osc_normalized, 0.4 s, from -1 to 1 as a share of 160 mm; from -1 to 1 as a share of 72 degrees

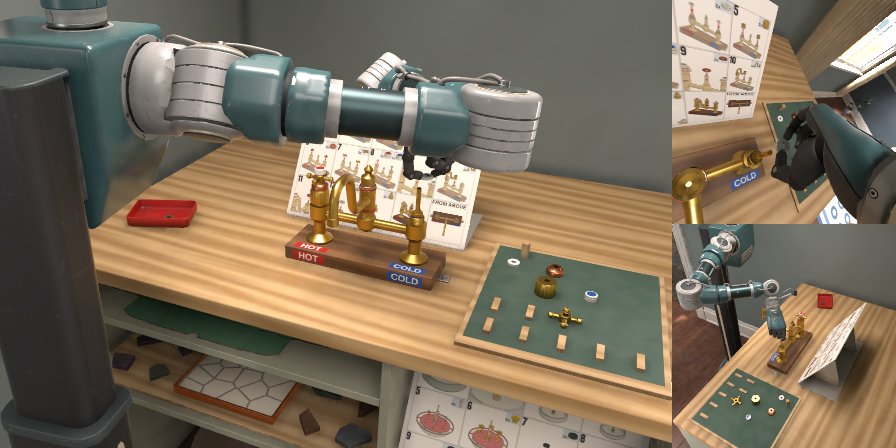R 463 -397 1060, 0 0 -100, 59 -81 0, 9, tips 18 30 107, 18 63 108, 6 45 64, -10 42 57, -21 41 52. Base. Camera -636 -498 1512, 87 22 -45, 25 -97 2

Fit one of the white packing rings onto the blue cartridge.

[-0.003, 0.066, -0.067, 0.002, 0.001, 0.010, 0.91, 0.000, 0.000, 0.000, 0.000, 0.000, 0.000, 0.000, 0.000, 0.000, 0.000, 0.000, 0.000, 0.000, 0.000, 0.000, 0.000, 0.000, 0.000]
